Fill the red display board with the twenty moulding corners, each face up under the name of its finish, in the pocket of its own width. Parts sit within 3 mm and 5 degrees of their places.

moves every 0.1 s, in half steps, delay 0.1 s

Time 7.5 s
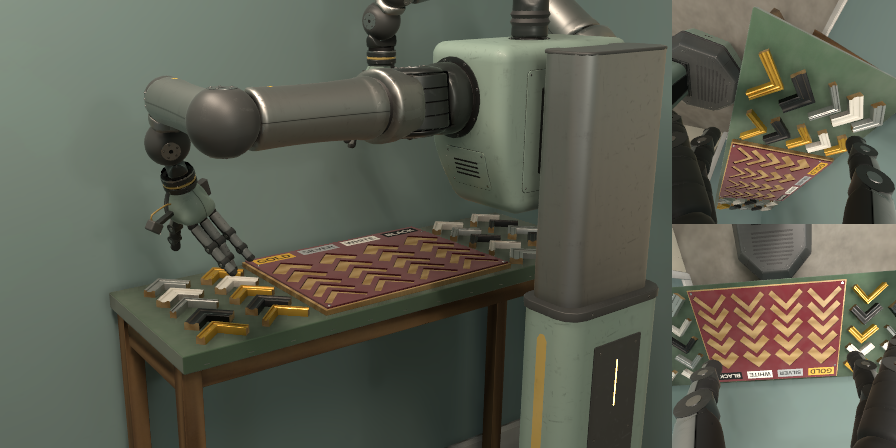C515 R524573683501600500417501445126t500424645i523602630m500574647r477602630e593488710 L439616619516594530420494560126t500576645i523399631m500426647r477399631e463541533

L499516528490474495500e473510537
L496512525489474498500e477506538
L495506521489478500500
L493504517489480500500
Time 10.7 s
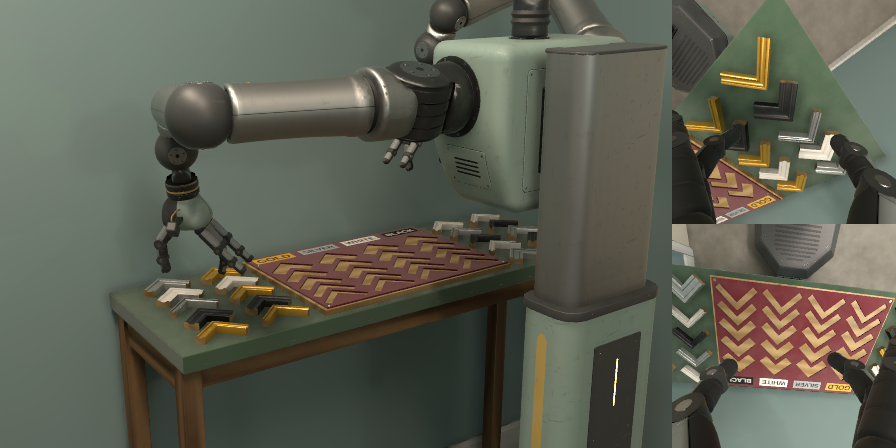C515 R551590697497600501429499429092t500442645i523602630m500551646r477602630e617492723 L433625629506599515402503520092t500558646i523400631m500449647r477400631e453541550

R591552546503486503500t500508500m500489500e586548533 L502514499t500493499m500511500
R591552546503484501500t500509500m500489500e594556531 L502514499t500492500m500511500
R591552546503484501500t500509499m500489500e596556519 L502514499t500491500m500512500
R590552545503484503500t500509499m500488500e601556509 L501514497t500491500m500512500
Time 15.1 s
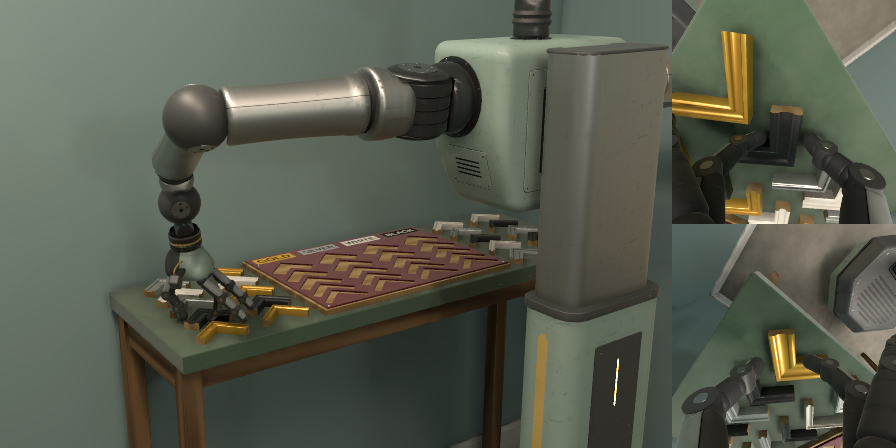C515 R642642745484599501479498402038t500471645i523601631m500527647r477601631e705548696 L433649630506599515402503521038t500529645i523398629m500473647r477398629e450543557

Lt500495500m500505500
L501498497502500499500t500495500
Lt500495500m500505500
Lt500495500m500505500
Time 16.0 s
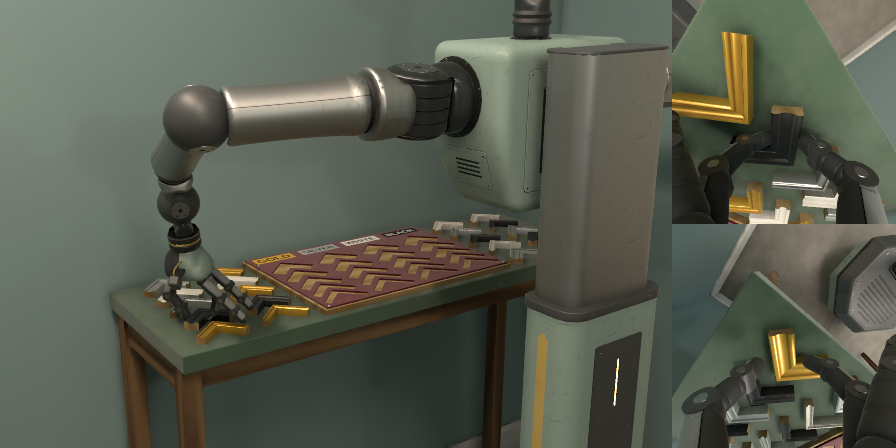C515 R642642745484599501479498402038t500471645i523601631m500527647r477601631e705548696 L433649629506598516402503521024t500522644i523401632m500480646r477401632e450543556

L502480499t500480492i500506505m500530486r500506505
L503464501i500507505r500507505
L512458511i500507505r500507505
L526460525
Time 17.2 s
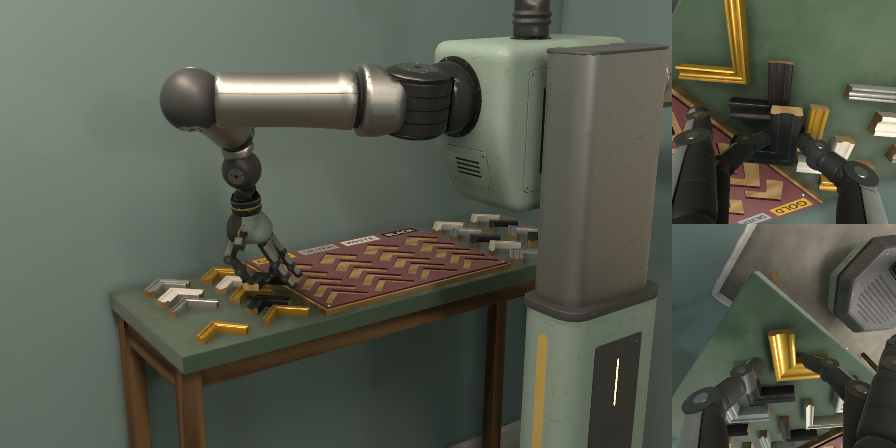C515 R642642745484599501479498402038t500471645i523601631m500527647r477601631e705548696 L461640659507599515402503521024t500522644i523417644m500481646r477417644e445539578

L579498580499500498500e504498607
L579498580e511498609
L579498580
L577498579500500500500
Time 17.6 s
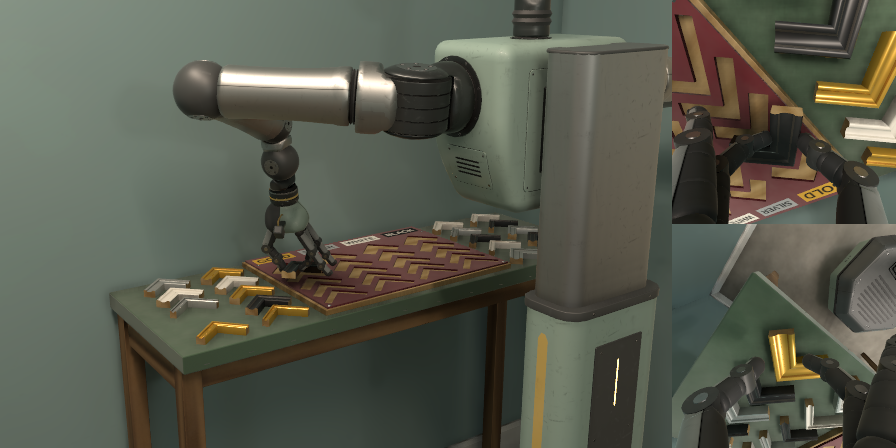C515 R642642745484599501479498402038t500471645i523601631m500527647r477601631e705548696 L478640677507599515402504521024t500522644i523417644m500481646r477417644e446539602

L579498578
L579498578
L579498578e551502603
L579498580e556500599
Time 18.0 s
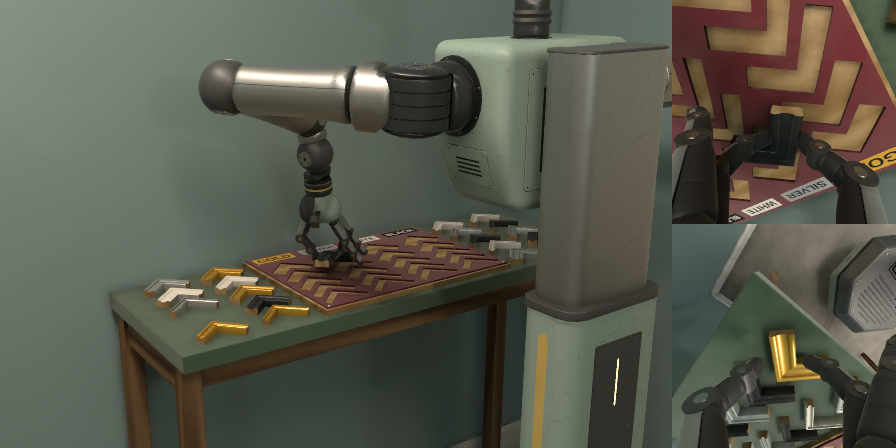C515 R642642745484599501479498402038t500471645i523601631m500527647r477601631e705548696 L495640694507599514402504521024t500522644i523417644m500481646r477417644e453540624

L577498579499500498500
L579498578
L577498579
L579498578
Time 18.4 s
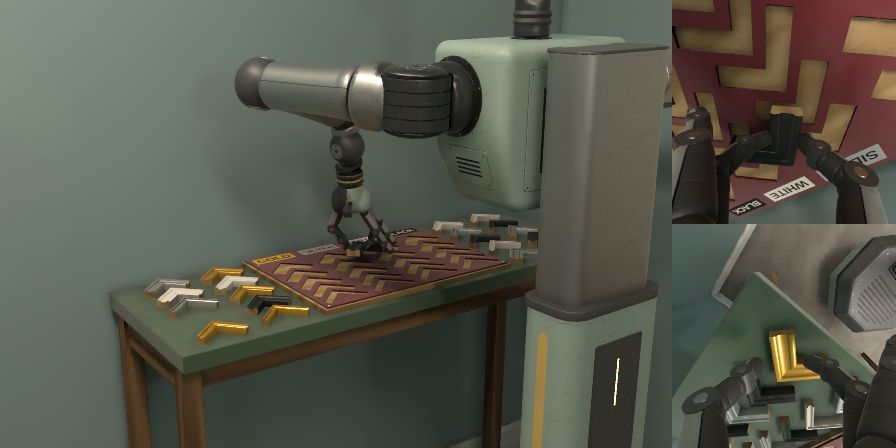C515 R642642745484599501479498402038t500471645i523601631m500527647r477601631e705548696 L513640712508599513402505520024t500522644i523417644m500481646r477417644e466541644

L576498577
L576496577e592502569
Re499498503 L576498577500500500500
L576498577
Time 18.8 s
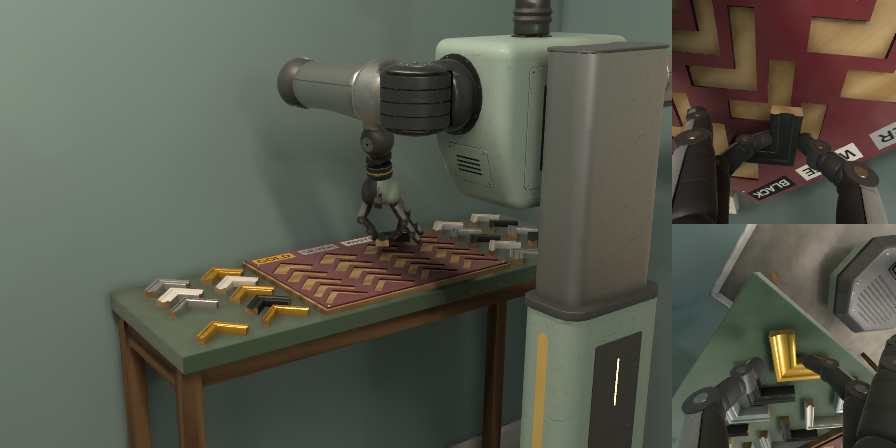C515 R642642745484599501479498402038t500471645i523601631m500527647r477601631e705547696 L530640730508599513402505520024t500522644i523417644m500481646r477417644e484543660

L571502568
L560500562
L540506541
L524508526502500499500
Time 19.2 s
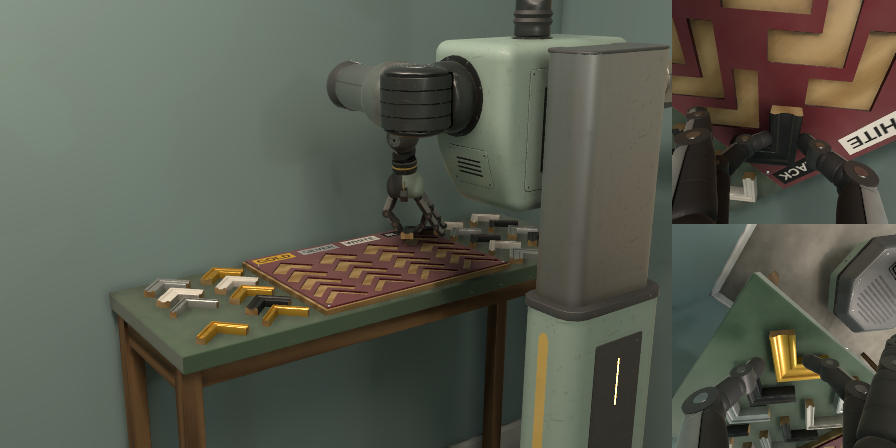C515 R642642745484599501479498402038t500471645i523601631m500527647r477601631e705548696 L544641745508599512402505520024t500522644i523417644m500481646r477417644e508546671

L510506509
hold
hold
hold
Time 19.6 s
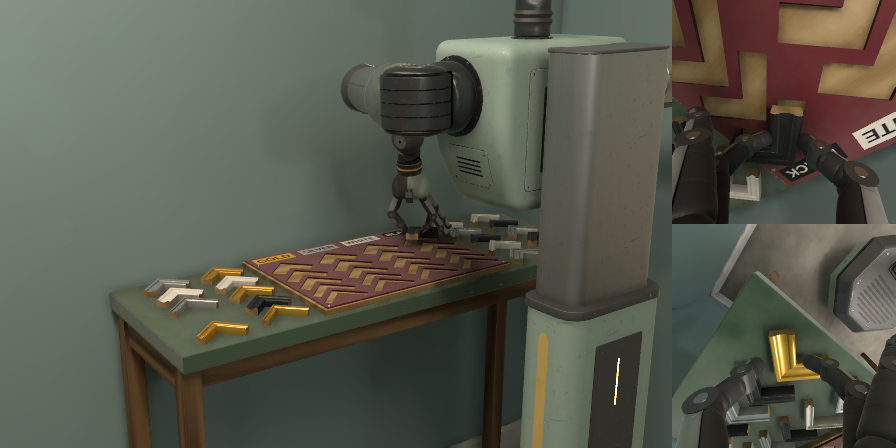C515 R642642745484599501479498402038t500471645i523601631m500527647r477601631e705548696 L546642747508599512402505520024t500522644i523417644m500481646r477417644e515548673

hold
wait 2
L498498494
hold
hold
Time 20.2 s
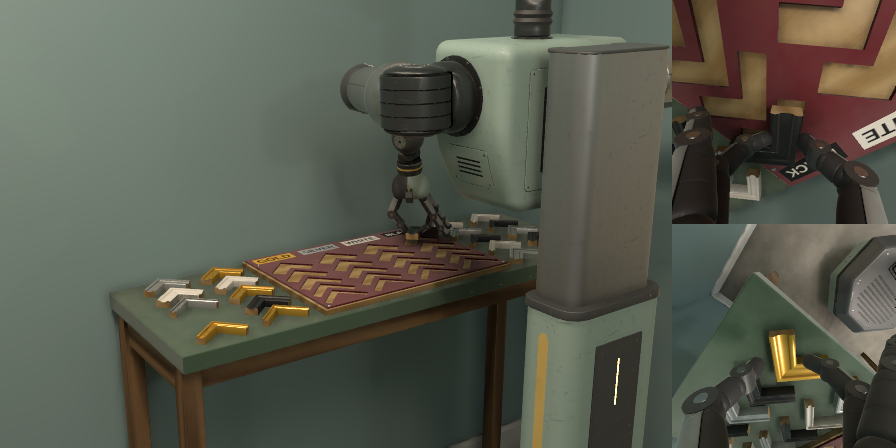C515 R642642745484599501479498402038t500471645i523601631m500527647r477601631e705548696 L546642747508599513402505520024t500522644i523417644m500481646r477417644e514548672

hold
R489504500 L494506496502500499500
R482510502501498502500 L492512496503500497500
R484512502 L492512496
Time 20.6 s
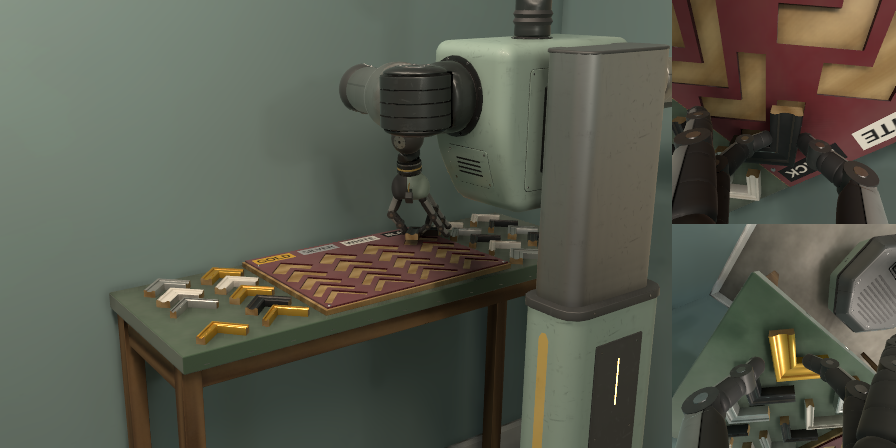C515 R642643745484599501479498402038t500471645i523601631m500527647r477601631e704548697 L546643747508599513402505521024t500522644i523417644m500481646r477417644e513548672

R493512498 L497508497
R499512498 L499504498
R503512497 L499502498
R501510497 L501504496505500502500
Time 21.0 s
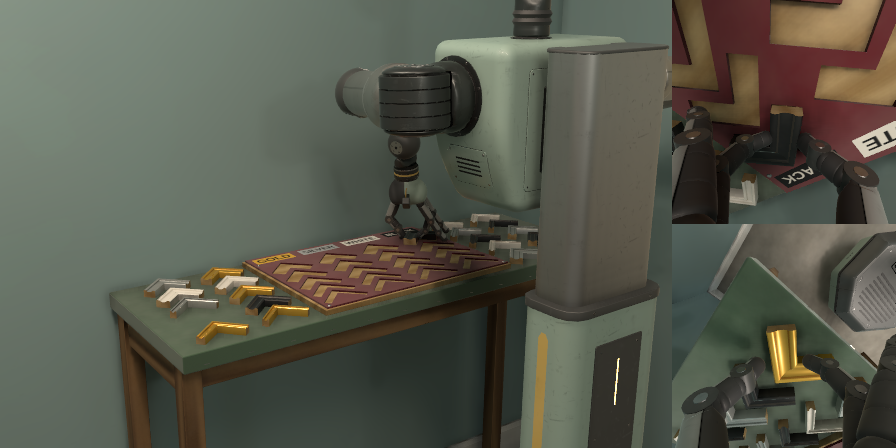C515 R639646745483599501480498402038t500471645i523601631m500527647r477601631e703547699 L545645747509599514402506520024t500522644i523417644m500481646r477417644e512549672

R499508498 L500504494508500506500
L500502494506500504500
L499500496
hold
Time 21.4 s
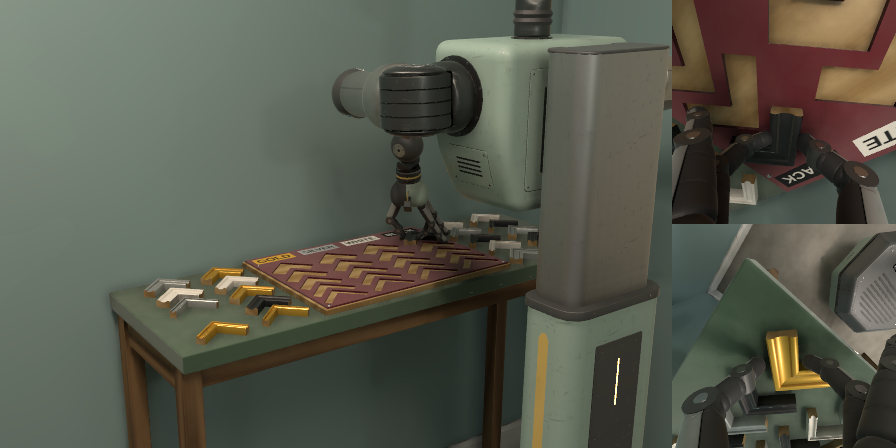C515 R640648745483599501479498402038t500471645i523601631m500527647r477601631e703547700 L545646747507598518402503521024t500522644i523417644m500480646r477417644e510550671

hold
R499498496501500502500t500503500i500502498m500496500r500502498 Lt500490497i500497498m500516494r500497498
Rt500504500m500495500 L499498496t500499500i500499500m500501500r500499500
R499500496501500502500t500504500m500495500 Lt500501500m500499500
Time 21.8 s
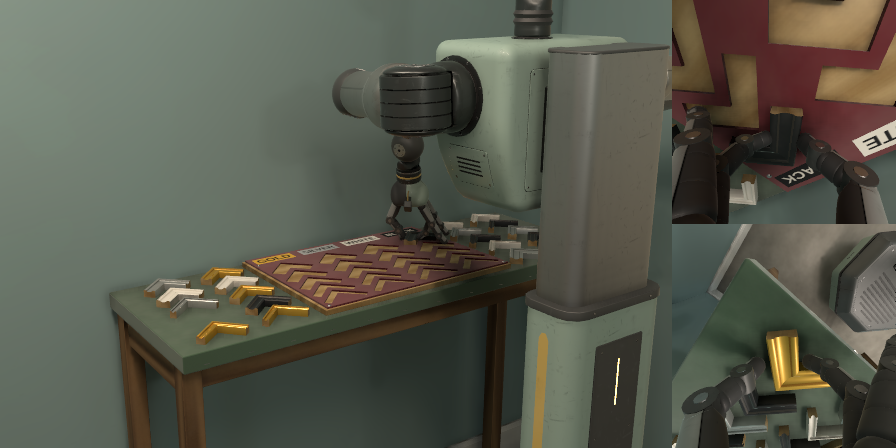C515 R640648745483598501480498402037t500472645i523601631m500526647r477601631e703547700 L545646747507598518402503521024t500522644i523418644m500480646r477418644e510550671

Rt500504500m500495500
Rt500504500m500495500 Lt500501500
Rt500504500m500495500 Lt500502500m500500499
Rt500504499i500502498m500493498r500502498 Lt500505500i500496497m500496500r500496497
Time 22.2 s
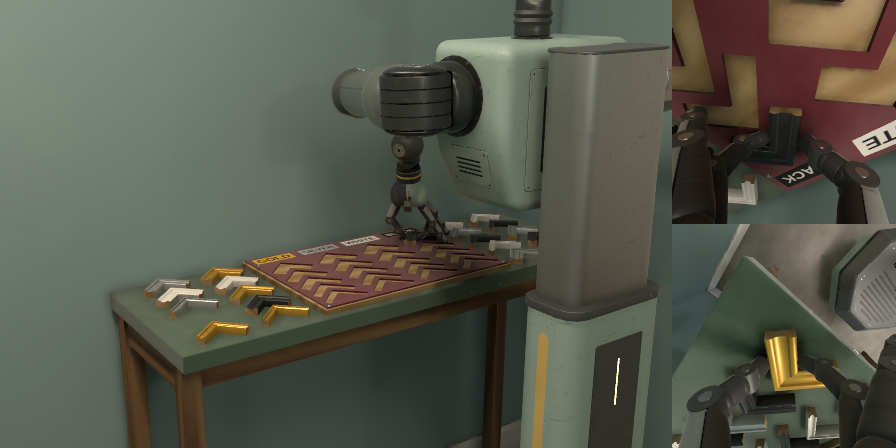C515 R639648745482598501480498402028t500476645i523600631m500521647r477600631e703547699 L545646747507598518402503521028t500523644i523417644m500478646r477417644e510550671

Rt500511496i500499500m500481492r500499500 Lt500506500
Rt500519492i500496503m500471485r500496503 L499496498t500506500i500497499r500497499
R499494498t500520492i500495504m500470485r500495504 L498490494i500498499m500499500r500498499
R499478498t500521492i500496503m500469485r500496503 L487474488t500502500i500495497r500495497
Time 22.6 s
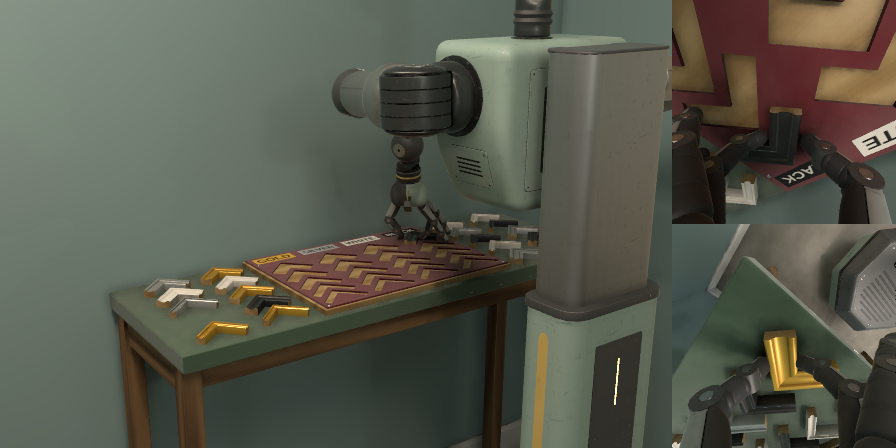C515 R639648745482598501480498402024t500477644i523596635m500519646r477596635e703547699 L545646747507598518402503521036t500528644i523414641m500474646r477414641e510549671

R497462497i500497502r500497502 L471464478t500499500i500490493m500499500r500490493e462468490
R483456493i500498501r500498501 L452470466i500489492r500489492e442472485
R466462489i500499500r500499500e493492515 L440486456500498500500i500491493r500491493
R441478483 L430496451t500500501i500493494r500493494
